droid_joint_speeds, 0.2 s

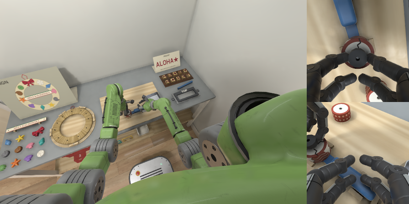R joints 0 -32 64 50 54 -58 48, 545 -79 62, 55 47 -69, 65 -76 0, 6, tips 18 -11 147, 18 11 146, -18 11 147, -18 -11 147. L joints -18 16 18 66 137 124 141, 534 53 65, 0 0 -100, -97 24 0, 24, tips 18 19 147, 18 -21 147, -18 -9 143, -18 9 143. Torso joints 796. Base. Camera 96 -23 828, 50 -17 -85, -33 -94 0

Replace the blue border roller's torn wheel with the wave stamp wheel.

[0.00, 0.00, 0.00, 0.00, 0.00, 0.00, 0.00, 0.95, 0.000, 0.000, 0.000, 0.000, 0.000, 0.000, 0.000, 0.000, 0.000, 0.000, 0.000, 0.000, 0.00, -0.01, -0.01, 0.03, -0.01, 0.01, 0.27, 0.93, -0.001, 0.007, 0.002, 0.000, -0.010, 0.005, 0.000, -0.006, 0.000, 0.000, 0.012, 0.006, 0.000, 0.000, 0.000, 0.00]
